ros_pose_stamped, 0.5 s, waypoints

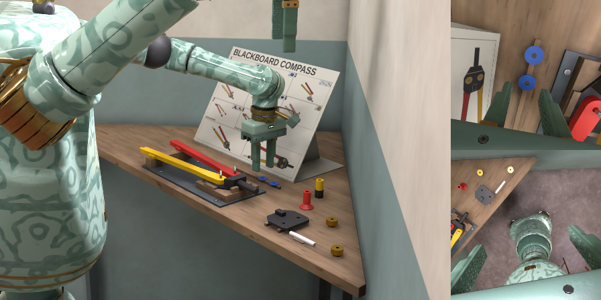R 472 -85 444, 0 0 -100, -10 -100 0, 110. L 545 342 46, -1 1 -100, -88 -48 0, 36. Base. Camera 169 -1223 662, 17 93 -34, 98 -17 0
right_pose: {position: {x: 0.4724, y: -0.0852, z: 0.4443}, orientation: {x: 0.999, y: -0.048, z: -0.001, w: 0.001}}
right_gripper: {position: 0.1100}
left_pose: {position: {x: 0.5446, y: 0.3416, z: 0.0455}, orientation: {x: -0.861, y: 0.509, z: 0.004, w: 0.001}}
left_gripper: {position: 0.0355}
base: {forward: 0.0000, left: 0.0000, turn_left: 0.000}

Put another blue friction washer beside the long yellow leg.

right_pose: {position: {x: 0.4722, y: -0.0856, z: 0.4443}, orientation: {x: 0.999, y: -0.048, z: -0.002, w: 0.001}}
left_pose: {position: {x: 0.5445, y: 0.3401, z: 0.0198}, orientation: {x: -0.862, y: 0.508, z: 0.002, w: 0.002}}
base: {forward: -0.0001, left: -0.0002, turn_left: 0.000}
